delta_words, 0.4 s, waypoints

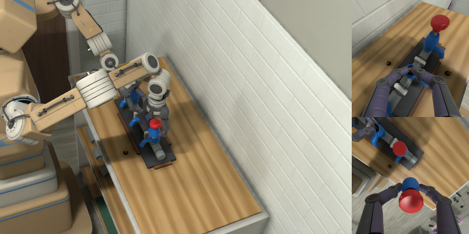R 47 1282 1088, 0 100 0, 88 0 -48, 31, tips 0 -24 145, 0 24 146. L 7 1385 1279, 59 74 -31, -47 0 -88, 3, tips 0 9 146, 0 -10 146. Base. Camera 1512, 7 74 67, 100 -10 0

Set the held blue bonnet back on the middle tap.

R right 0 close 15t500537480i500447463 L right 0 open 18t500510500i500493500
